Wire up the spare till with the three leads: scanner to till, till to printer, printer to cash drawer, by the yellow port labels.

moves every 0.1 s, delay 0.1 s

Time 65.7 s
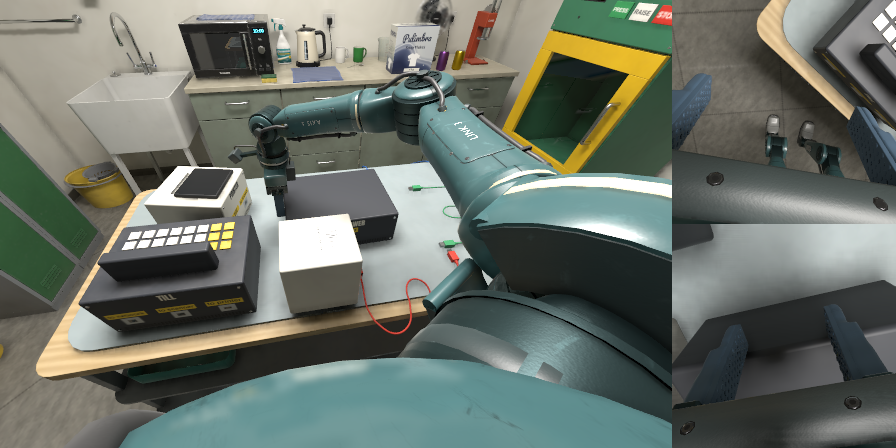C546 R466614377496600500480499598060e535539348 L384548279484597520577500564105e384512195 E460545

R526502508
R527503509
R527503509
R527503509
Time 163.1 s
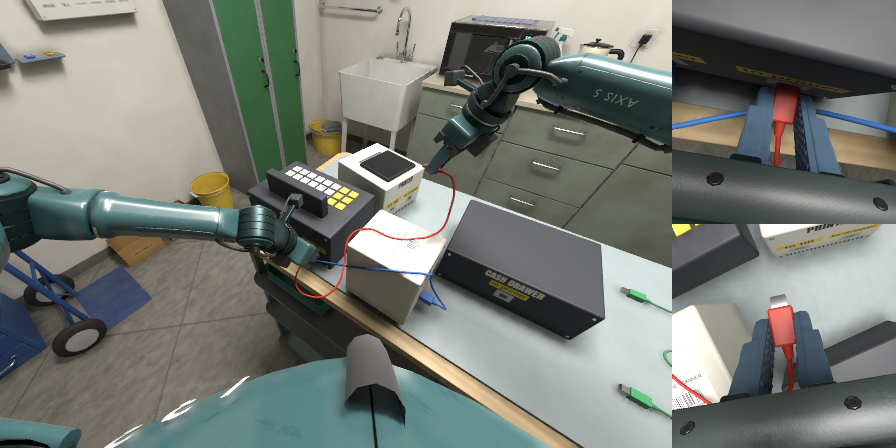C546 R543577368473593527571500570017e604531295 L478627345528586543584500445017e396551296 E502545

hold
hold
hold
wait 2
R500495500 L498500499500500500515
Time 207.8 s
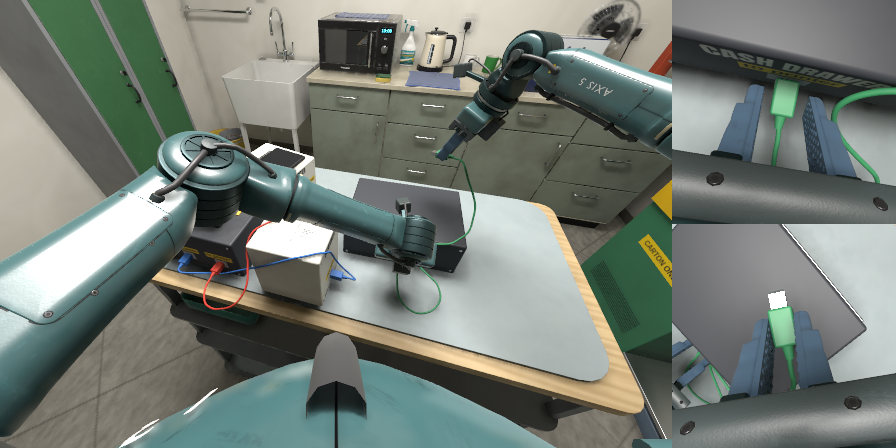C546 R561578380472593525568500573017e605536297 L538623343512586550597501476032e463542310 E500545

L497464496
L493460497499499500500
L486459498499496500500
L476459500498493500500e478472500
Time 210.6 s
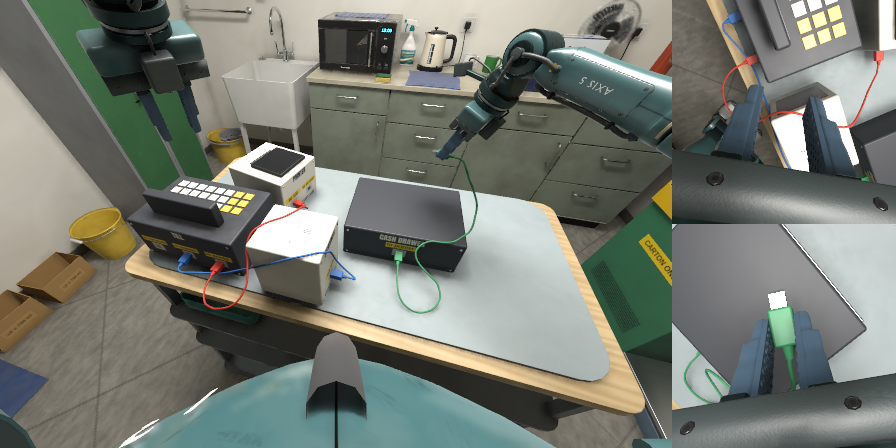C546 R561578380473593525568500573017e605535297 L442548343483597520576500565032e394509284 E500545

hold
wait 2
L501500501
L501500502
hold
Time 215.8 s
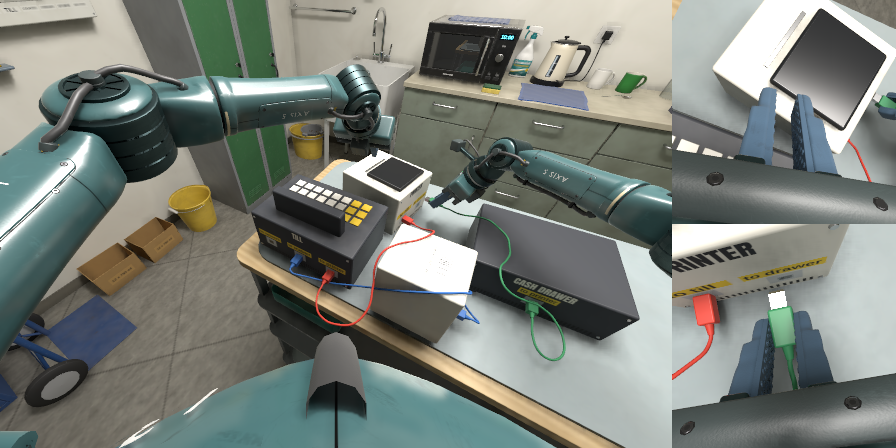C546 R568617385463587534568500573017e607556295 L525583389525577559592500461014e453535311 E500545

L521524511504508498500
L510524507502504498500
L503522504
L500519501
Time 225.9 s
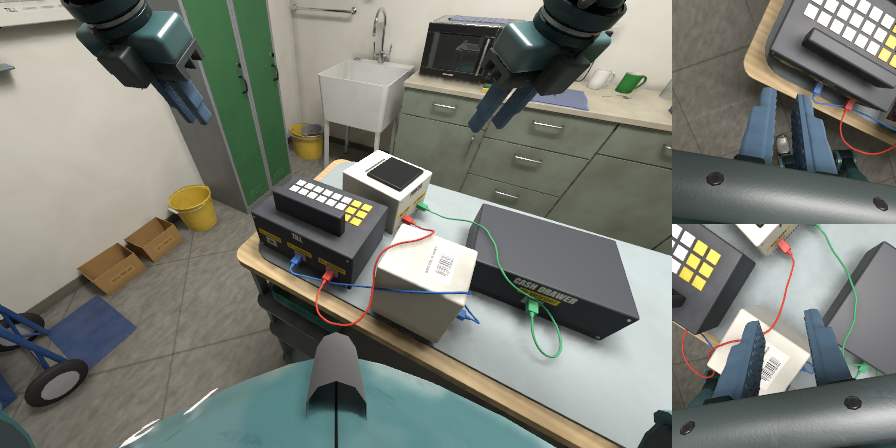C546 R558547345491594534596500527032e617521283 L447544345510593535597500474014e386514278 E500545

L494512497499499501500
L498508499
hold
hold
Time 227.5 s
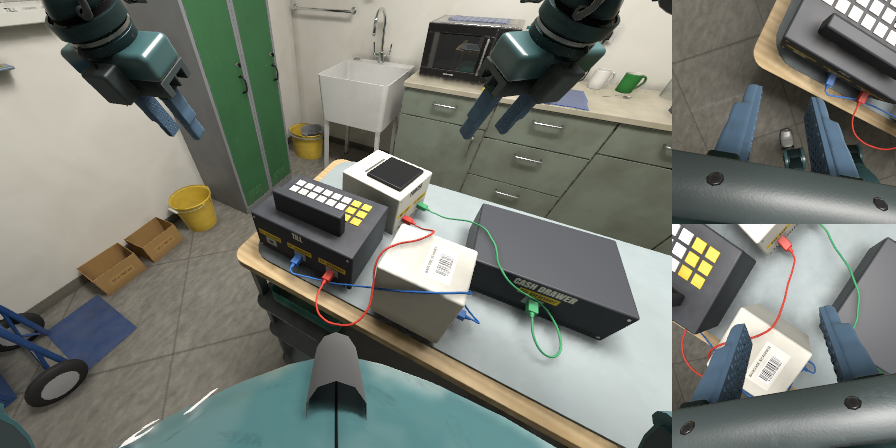C546 R557548345491594533596500527062e617521283 L444548344508594533597500475043e384516277 E500545

R500500500500500500540 L500500500500500500540
R500500500500500500539 L500500500500500500540
L500500500500500500540
L500500500500500500540
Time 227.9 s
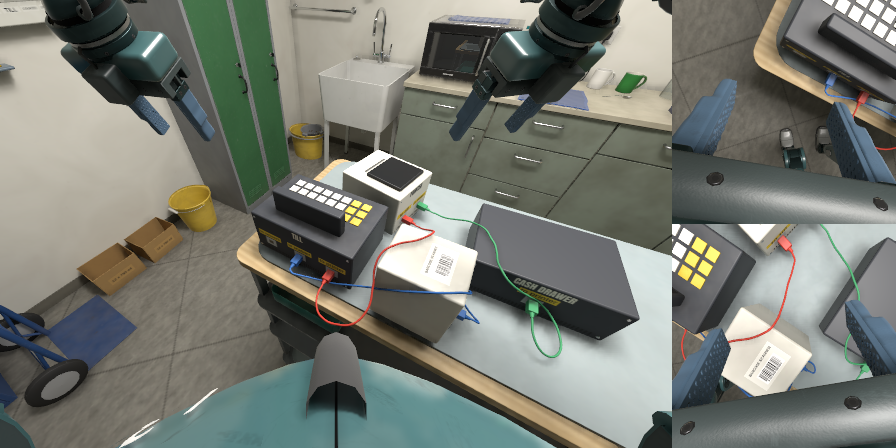C546 R557548345490594533596500527103e617521283 L444548344508594533597500475084e384516277 E500545

hold
hold
hold
hold
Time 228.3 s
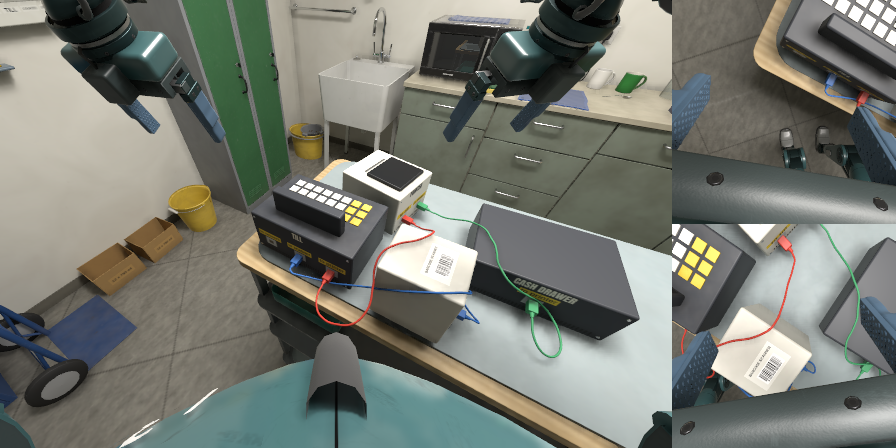C546 R557548345490594533596500527110e617521283 L444548344508594533597500475110e384516277 E500545

hold
hold
hold
hold
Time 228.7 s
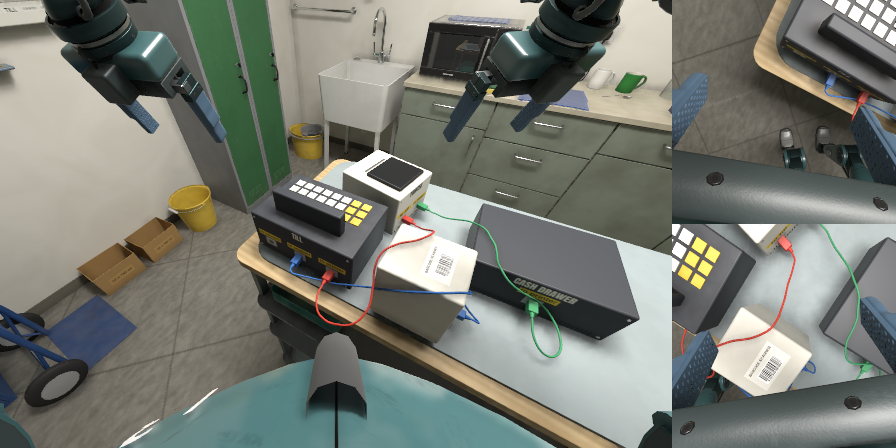C546 R557548345490594533596500527110e617521283 L444548344508594533597500475110e384516277 E500545

hold
hold
hold
hold
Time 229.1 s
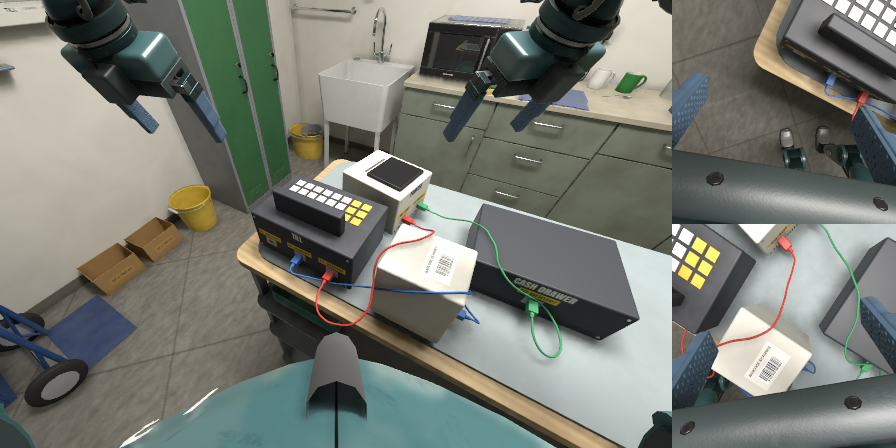C546 R557548345490594533596500527110e617521283 L444548344508594533597500475110e384516277 E500545

done
